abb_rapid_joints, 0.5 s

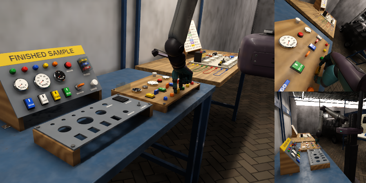R joints 19 62 4 107 87 -39 -19, 440 -212 21, 0 0 -100, 0 -100 0, 22, tips 15 21 124, 15 72 125, 6 43 75, -10 40 66, -22 39 60. Torso joints 867. Base. Camera 58 682 335, 53 -78 -33, -82 -57 4
MoveAbsJ [19.2,62.0,4.4,107.0,87.4,-38.9,-18.9], vmax, fine, tool0;
g_MoveTo 22.3;
Set_thumb [15.1,20.6,124.5];
Set_index [15.0,72.5,125.5];
Set_middle [6.3,43.3,74.6];
Set_ring [-10.2,40.5,66.4];
Set_little [-21.8,39.4,59.9];
Set_torso [866.7];
Set_base [0.0,0.0,0.0];

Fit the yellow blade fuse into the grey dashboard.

g_MoveTo 0.0;
Set_thumb [15.2,29.0,124.5];
Set_index [15.1,63.2,125.6];
Set_middle [6.0,43.3,74.9];
Set_ring [-10.2,40.5,66.5];
Set_little [-21.5,39.5,59.8];
Set_base [-0.2,0.1,0.0];
